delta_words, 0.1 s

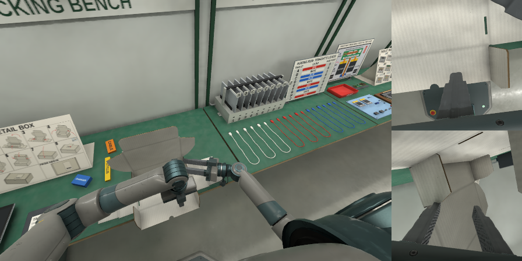R -60 671 418, -98 7 19, -20 -42 -89, 61. L -64 719 258, 0 100 1, 94 0 35, 0. Base. Camera 772, 0 72 70, 100 0 0

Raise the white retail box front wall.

R left 1 down 9 tipnear 1 tipright 1 open 2 L right 50 up 7 near 31 tipaway 0 B500500500
